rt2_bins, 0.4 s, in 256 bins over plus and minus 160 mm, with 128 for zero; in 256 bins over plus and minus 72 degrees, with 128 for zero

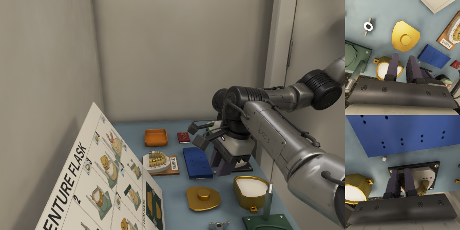R 488 86 34, 0 1 -100, 55 -84 -1, 13. L 454 252 110, 26 0 -97, 75 -63 20, 21. Base. Camera 289 839 501, 41 -82 -39, -90 -44 -1

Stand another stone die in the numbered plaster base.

0 128 128 129 128 128 128 179 128 128 128 128 128 128 198 128 128 128
